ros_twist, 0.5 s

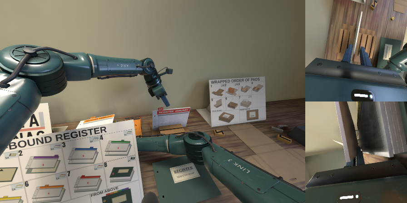R 487 301 56, 39 91 -11, 2 -13 -99, 5. L 558 -82 209, 6 -49 -87, -99 -13 0, 24. Base. Camera 119 -2 494, 84 -2 -54, -2 -100 0

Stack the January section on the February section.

right_twist: {linear: {x: 0.000, y: 0.000, z: -0.001}, angular: {x: 0.00, y: 0.00, z: 0.00}}
right_gripper: {position: 0.000}
left_twist: {linear: {x: 0.000, y: -0.003, z: -0.024}, angular: {x: 0.00, y: 0.00, z: 0.00}}
left_gripper: {position: 0.024}
cmd_vel: {linear: {x: 0.000, y: 0.000}, angular: {z: 0.000}}
